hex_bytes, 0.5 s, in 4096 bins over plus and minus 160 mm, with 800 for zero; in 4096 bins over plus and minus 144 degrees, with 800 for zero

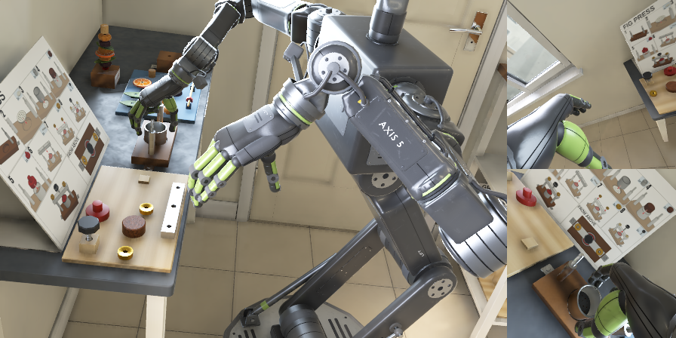R -155 752 1250, 1 100 0, -96 1 -28, 68, tips 15 5 124, 24 88 125, 6 88 125, -10 39 63, -22 40 58. L 36 481 661, 0 100 0, 97 0 26, 96, tips 15 12 123, 21 -106 124, 4 -106 125, -13 -107 122, -28 -104 102. Base. Camera 806, 7 56 83, 99 -13 0

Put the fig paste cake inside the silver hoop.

A528A45DA7FA7FE7EA4AE80080080080080080080080080080180D81A8008038108058037FE800800800000800800800800800800800800800800800800800800800800800800
